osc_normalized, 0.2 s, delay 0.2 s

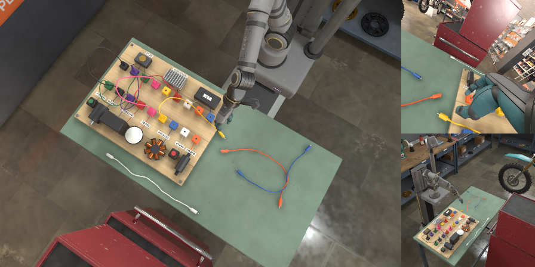R 496 5 137, 6 20 -98, 95 -31 0, 16, tips 13 19 105, 13 60 105, 6 37 62. Base. Camera 787 75 1159, -20 -12 -97, -53 85 0

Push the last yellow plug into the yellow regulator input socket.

[-0.004, 0.000, -0.033, 0.000, 0.000, 0.000, 0.59, 0.000, 0.000, 0.000, 0.000, 0.000, 0.000, 0.000, 0.000, 0.000, 0.000, 0.000, 0.000]
